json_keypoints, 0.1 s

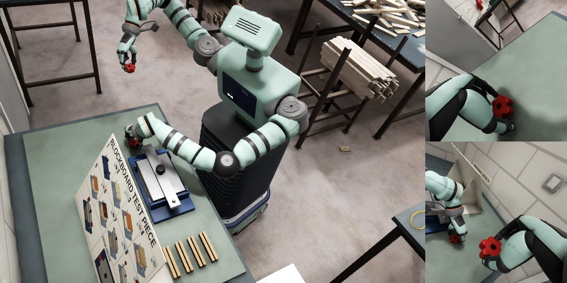R 440 -286 1093, 0 25 -97, 96 26 7, 16, tips 11 19 104, 13 58 105, 5 38 53. L 521 -148 855, 0 0 -100, -17 98 0, 33, tips 13 -8 105, 13 -70 105, 5 -37 62. Base. Camera 950 591 1830, -52 -43 -74, -74 66 14
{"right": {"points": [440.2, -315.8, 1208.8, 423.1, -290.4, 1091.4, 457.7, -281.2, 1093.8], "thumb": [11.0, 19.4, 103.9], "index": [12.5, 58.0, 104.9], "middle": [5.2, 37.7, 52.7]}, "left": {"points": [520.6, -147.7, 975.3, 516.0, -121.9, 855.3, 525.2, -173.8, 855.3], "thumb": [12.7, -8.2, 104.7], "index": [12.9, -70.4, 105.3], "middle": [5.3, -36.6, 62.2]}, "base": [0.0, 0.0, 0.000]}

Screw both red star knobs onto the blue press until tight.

{"right": {"points": [440.0, -316.0, 1209.0, 430.2, -288.7, 1092.1, 450.2, -283.3, 1093.5], "thumb": [13.0, 34.5, 100.8], "index": [14.6, 43.7, 100.9], "middle": [5.2, 37.7, 52.8]}, "left": {"points": [520.4, -147.6, 973.3, 515.8, -121.7, 853.3, 525.0, -173.6, 853.3], "thumb": [12.9, -7.8, 104.7], "index": [12.9, -70.6, 105.3], "middle": [5.3, -37.3, 62.2]}}
